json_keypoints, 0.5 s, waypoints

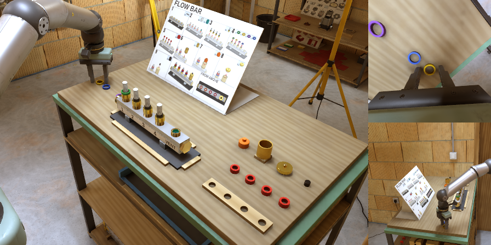R 604 382 41, 0 0 -100, -73 69 0, 42. Base. Camera 84 -653 668, 55 59 -59, 74 -67 2
{"arm": {"points": [604.2, 381.8, 160.8, 626.8, 360.3, 40.9, 581.7, 403.0, 40.8]}, "base": [0.0, 0.0, 0.000]}

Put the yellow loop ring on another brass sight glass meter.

{"arm": {"points": [605.5, 381.6, 157.7, 612.6, 374.3, 37.6, 596.6, 389.5, 37.8]}, "base": [0.0, 0.1, 0.000]}
